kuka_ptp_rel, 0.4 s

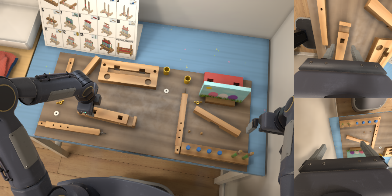R joints 26 8 3 98 -21 68 -16, 383 -413 285, 0 0 -100, 0 100 0, 110. L joints 2 38 4 111 -38 38 -55, 428 191 97, 0 0 -100, 100 2 0, 52. Torso joints 549. Base. Camera 110 -91 1166, 34 7 -94, 18 -98 -1

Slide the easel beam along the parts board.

L: PTP_REL {A1 -5.42, A2 1.32, A3 1.57, A4 0.40, A5 -0.48, A6 1.08, A7 2.91}
